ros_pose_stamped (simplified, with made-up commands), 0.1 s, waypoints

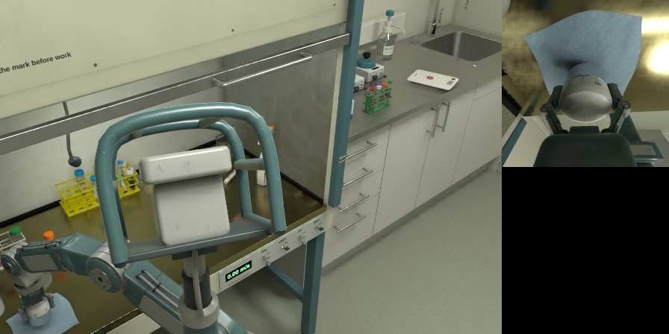R 625 275 840, -1 -1 -100, 0 -100 1, 61. Base. Camera -490 402 1941, 66 -52 -55, -62 -78 0
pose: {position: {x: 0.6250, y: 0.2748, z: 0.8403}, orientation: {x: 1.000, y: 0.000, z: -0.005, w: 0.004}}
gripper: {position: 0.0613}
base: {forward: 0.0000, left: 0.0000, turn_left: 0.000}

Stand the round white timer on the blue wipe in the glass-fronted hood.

pose: {position: {x: 0.6251, y: 0.2740, z: 0.8368}, orientation: {x: 1.000, y: 0.000, z: -0.005, w: 0.002}}
gripper: {position: 0.0554}
base: {forward: -0.0007, left: -0.0006, turn_left: 0.000}
